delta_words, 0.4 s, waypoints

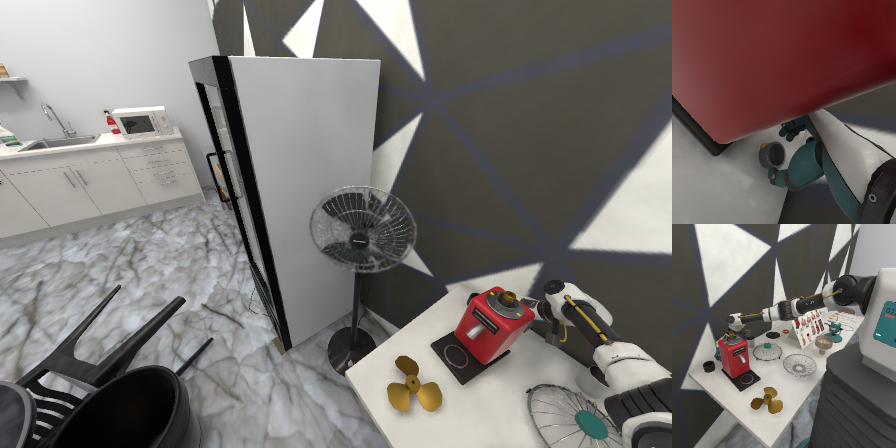R 564 686 430, 16 98 13, -63 0 78, 52, tips 15 14 124, 24 81 125, 6 81 125, -10 40 66, -21 39 59. Base. Camera 726, 0 56 83, 100 0 0

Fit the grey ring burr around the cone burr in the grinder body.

R right 2 down 16 away 4 tipaway 0 close 11t500503500i500492500m500492500r500500500l500501499 B500500500
